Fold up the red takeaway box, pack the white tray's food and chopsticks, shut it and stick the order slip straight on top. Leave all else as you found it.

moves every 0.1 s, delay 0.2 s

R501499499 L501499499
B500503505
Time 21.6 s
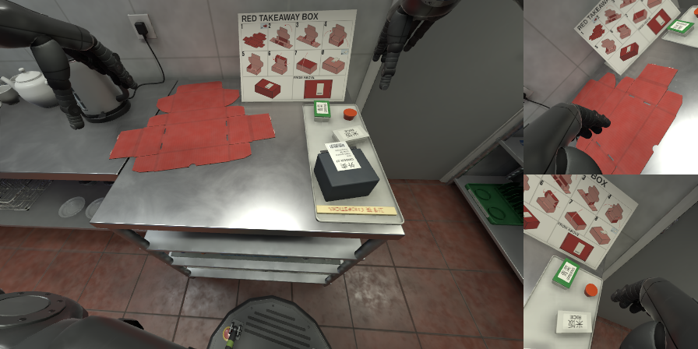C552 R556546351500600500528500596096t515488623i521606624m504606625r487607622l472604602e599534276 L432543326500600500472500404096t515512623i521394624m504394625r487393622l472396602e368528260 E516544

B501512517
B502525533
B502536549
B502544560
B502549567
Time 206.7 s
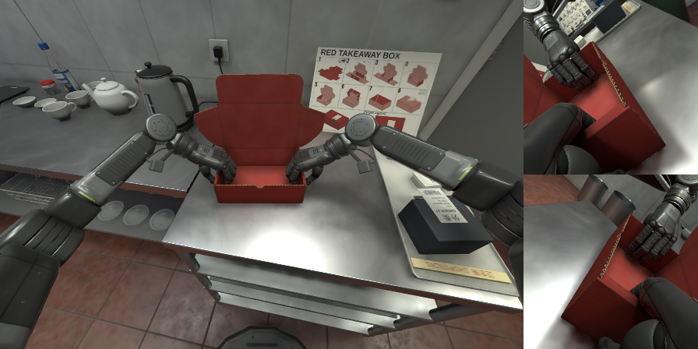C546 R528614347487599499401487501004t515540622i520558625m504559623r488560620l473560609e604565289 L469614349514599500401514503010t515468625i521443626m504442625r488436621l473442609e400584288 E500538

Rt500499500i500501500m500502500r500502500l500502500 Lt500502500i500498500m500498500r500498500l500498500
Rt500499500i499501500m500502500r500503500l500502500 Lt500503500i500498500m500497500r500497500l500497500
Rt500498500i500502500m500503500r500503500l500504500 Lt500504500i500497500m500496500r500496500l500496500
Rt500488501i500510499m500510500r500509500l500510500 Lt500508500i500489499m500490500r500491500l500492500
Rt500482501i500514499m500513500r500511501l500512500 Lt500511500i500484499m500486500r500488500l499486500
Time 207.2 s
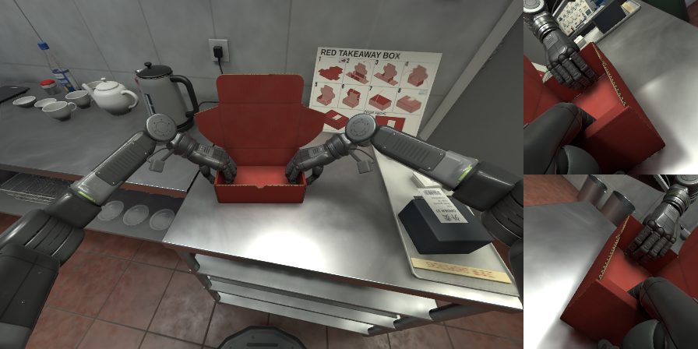C546 R528614347486599499401486501011t515536622i521562626m504562624r487563621l472563609e604565289 L469614349514599500401514503015t514470625i521440626m504440626r488434621l473440609e400584288 E500538

Rt500486501i500513499m500512501r500509501l500510500 Lt501507500i500484498m500490500r500491500l500487500
Rt500493501i500508500m500505501r500505500 Li500491499m500494500r500497500
Ri500500501r501502500 Li500501500m500498499r500502500
R500499499i500497500m500498500r501501500 Li500504501r500503500
R500488499i500496500 L499488499i500504501
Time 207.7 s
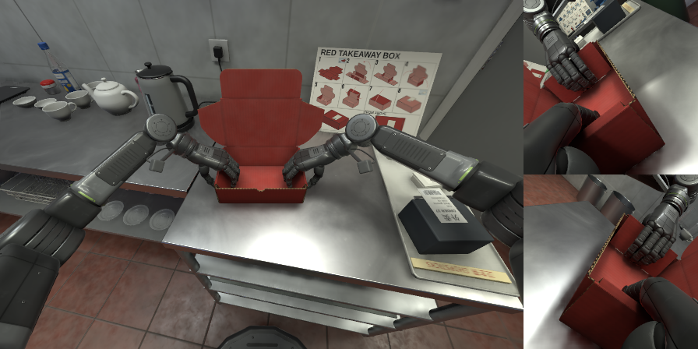C546 R528614347486599499401486501043t515519624i521578625m504577625r487576622l472577609e604565289 L469614349514599500401514503043t515481625i521421624m504425626r488422621l472424609e400584288 E500538

R499470499m500498500 L497470498500499500500m500501500
R499456500499499499500i500498500m500498500r500498500e497478505 L495456498499498501500i500503500m500502500
R499454499496499497500i500498500e493475508 L495454497496499502500
R501461500488499493500m501498500e481475515 L494461498488500506500
R505470501478499489500e467477523 L493470500478501512500i500502500
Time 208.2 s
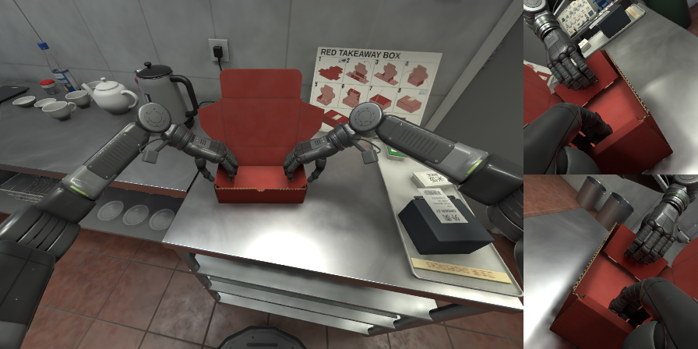C546 R528605347487599499401487501042t515519624i521575625m504576625r488576622l472577609e604561289 L468605348514599499401514502041t515481625i521424626m504424625r488425621l473424609e399581289 E500538

R506479501479499489500 L494479501479501512500i499500500
R503489500488499494500i500501500 L497489500488501507500i500499500
hold
Rm499501500r499501500
hold
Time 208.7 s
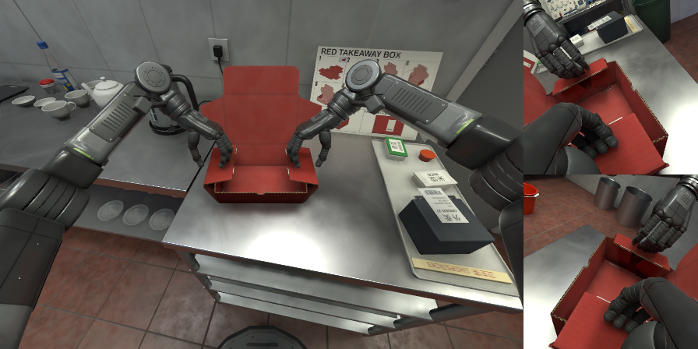C547 R530591347500596474400500501040t515519624i521574625m505574625r488574621l472577609e593551296 L465591347501597474400501500040t515481625i521426625m504426625r488425621l473424609e407568298 E500538

hold
hold
R501501500 L500500500
L500500500
R501501499r500502501
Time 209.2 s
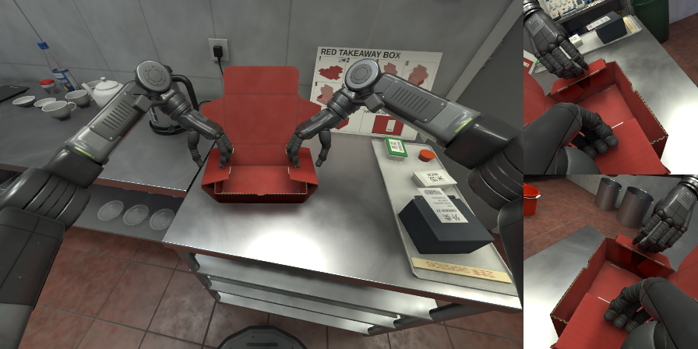C547 R530591347500596474400500501041t515519624i521575625m504575625r487574621l472577609e593551297 L465591347500597474400500501040t515481625i521426625m504426625r488425621l473424609e407568298 E500538

hold
Lr499500501
hold
R500499499t500496500i500503500m500504500r500505500l500504500 L500495499t500503500i500497500m500497501r499496501l500496500
R500488499t500491500i500509500m500509500r500510500l500509500 L500479499t500509500i500491500m500491501r499491501l500491500
R500478499500502499500t500486500i500514500m500514500r500517500l500513499 L502461500501498500500t500509500i500491500m500491500r500488500l500493500
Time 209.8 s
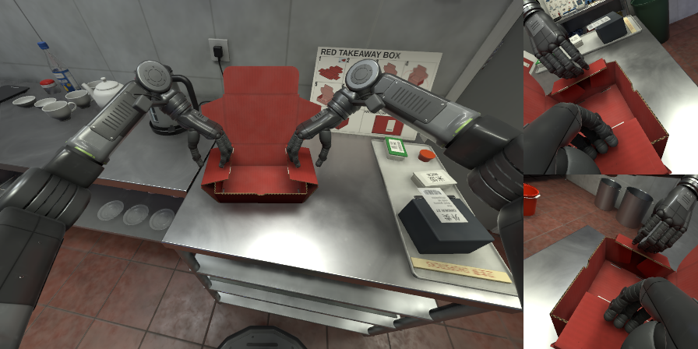C547 R530591347499597474400500501041t515519624i521575625m504575625r488575622l472577609e593551297 L465591348500597474400501501040t515481625i521426625m504426625r488426622l473424609e407568298 E500538

R499477496503509500500t500483500i500517500m500516500r500519499l500514497 L506450501505489498500t500507500r500493499l500496500
R499487493505517500500t500482500i500517500m500517500r500517499l500514496 L510449501510479497500l500497500e484482494
R499495491507523501500t500486500i500510501m500513500r500510500l500510496 L513449503513470495500e477484489
R498497491508525501500 L516449504515466494500
R498499491508526501500i500502500l500503499 L517451505516464494500
